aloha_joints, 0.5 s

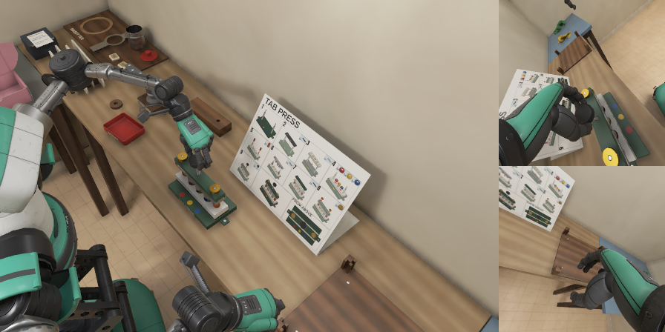R joints 120 94 -86 115 86 -81 22, 440 -410 258, 0 0 -100, 100 -1 0, 50, tips 15 14 124, 24 79 126, 7 79 126, -10 40 66, -21 39 59. L joints 112 51 -95 102 114 -60 -24, 493 91 192, 1 1 -100, -31 95 0, 37, tips 15 -21 124, 24 -73 125, 6 -73 125, -10 -42 56, -22 -41 51. Torso joints 246. Base. Camera 313 -658 1064, 27 58 -77, 91 -42 0
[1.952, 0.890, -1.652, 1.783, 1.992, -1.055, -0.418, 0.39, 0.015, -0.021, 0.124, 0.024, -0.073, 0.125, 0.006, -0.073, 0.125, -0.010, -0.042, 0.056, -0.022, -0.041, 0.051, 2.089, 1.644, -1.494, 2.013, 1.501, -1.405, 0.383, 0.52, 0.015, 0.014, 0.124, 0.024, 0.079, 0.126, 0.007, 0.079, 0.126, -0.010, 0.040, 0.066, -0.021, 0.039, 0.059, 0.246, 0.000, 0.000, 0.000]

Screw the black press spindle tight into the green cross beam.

[1.807, 0.520, -1.500, 1.224, 2.264, -1.745, -1.553, 0.24, 0.016, -0.032, 0.122, 0.023, -0.066, 0.124, 0.006, -0.067, 0.123, -0.010, -0.042, 0.056, -0.021, -0.041, 0.051, 2.088, 1.646, -1.494, 2.014, 1.501, -1.404, 0.382, 0.52, 0.015, 0.014, 0.124, 0.024, 0.079, 0.126, 0.007, 0.079, 0.126, -0.010, 0.040, 0.066, -0.021, 0.039, 0.059, 0.246, 0.000, 0.000, 0.000]
